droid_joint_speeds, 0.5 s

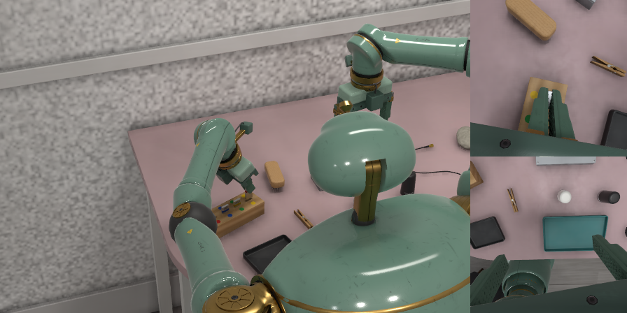R joints 158 46 -131 101 -90 104 -173, 508 -286 269, 0 0 -100, 0 -100 0, 110. L joints 94 -7 -67 37 106 -88 -15, 669 -87 81, 8 -44 -89, -98 -18 0, 4. Torso joints 191. Camera -591 619 1206, 72 -38 -58, -48 -88 -2

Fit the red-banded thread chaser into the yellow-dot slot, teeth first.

[0.00, 0.00, 0.00, 0.00, 0.00, 0.00, 0.00, 0.00, -0.02, 0.01, 0.00, 0.01, -0.02, 0.02, -0.01, 1.00, 0.000]
